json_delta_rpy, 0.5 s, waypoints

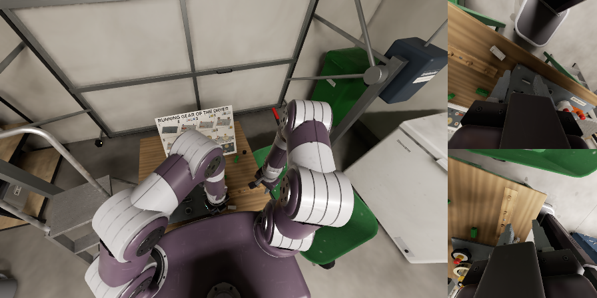R 273 -279 132, 0 1 -100, -87 -49 0, 41. L 242 -49 104, 0 1 -100, -35 94 0, 50. Base. Camera 13 -21 894, 56 -14 -82, -25 -97 0

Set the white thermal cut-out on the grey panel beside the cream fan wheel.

{"right": {"position": {"x": -47.0, "y": -111.4, "z": 4.3}, "rotation": {"roll": -0.3, "pitch": 0.2, "yaw": 0.0}}, "left": {"position": {"x": 6.0, "y": -81.9, "z": -34.7}, "rotation": {"roll": -0.4, "pitch": -0.1, "yaw": -36.5}, "grip": 0.57}, "base": {"forward": -0.1, "left": 0.0, "turn_left": 0.0}}
